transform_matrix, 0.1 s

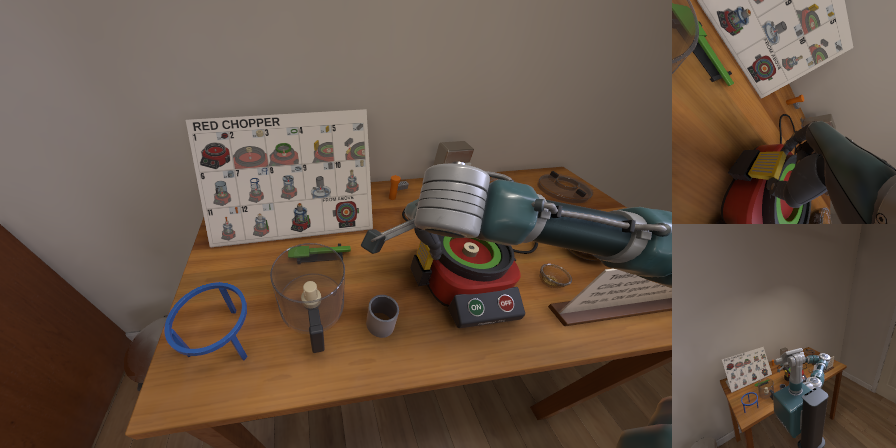R 456 -247 120, 0 -43 -90, 100 3 -1, 22, tips 18 21 124, 17 71 125, 6 45 63, -10 43 56, -22 42 50. Base. Camera 135 -16 485, 74 -11 -67, -15 -99 0
matrix: -0.034 0.999 0.000 0.456 0.902 0.031 -0.430 -0.247 -0.430 -0.015 -0.903 0.120; gripper: 0.022; thumb: 0.018 0.021 0.124; index: 0.017 0.071 0.125; middle: 0.006 0.045 0.063; ring: -0.010 0.043 0.056; little: -0.022 0.042 0.050
base: 0.000 0.000 0.000

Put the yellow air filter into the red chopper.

matrix: -0.034 0.999 0.000 0.456 0.903 0.031 -0.429 -0.247 -0.429 -0.015 -0.903 0.117; gripper: 0.007; thumb: 0.021 0.056 0.112; index: 0.020 0.037 0.112; ring: -0.010 0.043 0.055; little: -0.021 0.042 0.050
